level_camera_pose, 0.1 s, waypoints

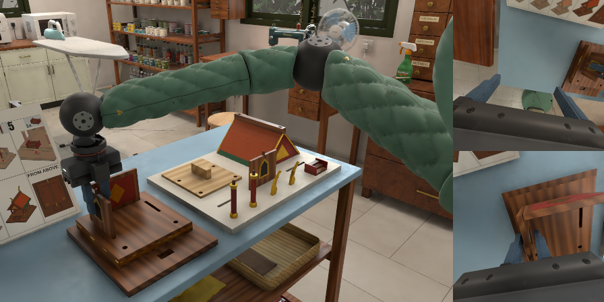R -284 447 718, 0 100 0, 72 0 69, 24. L -450 271 494, 0 100 0, 74 0 67, 110. Camera 548, 0 41 91, 100 1 0
R429612429500600500572500569024 L388568374500600500574500567110

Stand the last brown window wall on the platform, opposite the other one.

R429607429499600500572500569024
